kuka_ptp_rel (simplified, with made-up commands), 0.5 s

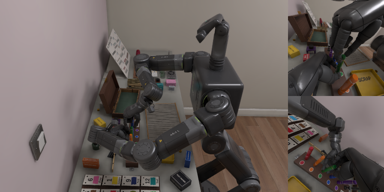R joints 83 14 -92 119 44 -96 97, 381 43 148, 0 1 -100, 99 11 0, 8, tips 8 31 124, 23 63 126, 7 45 72, -10 40 64, -21 40 58. L joints 65 22 -79 62 125 -87 -39, 385 44 71, -74 -1 -67, -2 100 0, 3, tips 15 -34 124, 16 -59 125, 7 -45 63, -10 -43 56, -22 -42 51. Torso joints 312. Base. Camera 310 999 980, 1 -83 -56, -100 -2 2

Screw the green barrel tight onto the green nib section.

R: GRIP(0.0)
R: SET_thumb({thumb_x 8.7, thumb_y 9.4, thumb_z -0.4})
R: SET_index({index_x -4.8, index_y -10.1, index_z -2.0})
L: GRIP(0.0)
